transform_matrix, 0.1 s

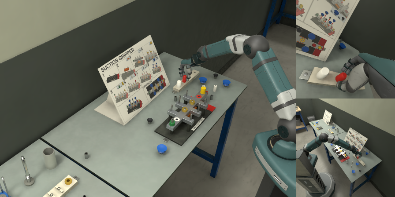R 190 -680 876, 0 0 -100, 17 -99 0, 32, tips 15 22 125, 24 69 126, 6 70 126. Base. Camera 898 680 1906, -27 -74 -62, -95 31 5
matrix: 0.986 0.167 0.000 0.190 0.167 -0.986 -0.001 -0.680 0.000 0.001 -1.000 0.876; gripper: 0.032; thumb: 0.015 0.022 0.125; index: 0.024 0.069 0.126; middle: 0.006 0.070 0.126
base: 0.000 0.000 0.000

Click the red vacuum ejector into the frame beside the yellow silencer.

matrix: 0.986 0.167 0.000 0.190 0.167 -0.986 -0.002 -0.680 0.000 0.002 -1.000 0.864; gripper: 0.023; thumb: 0.015 0.026 0.125; index: 0.024 0.062 0.126; middle: 0.006 0.064 0.126
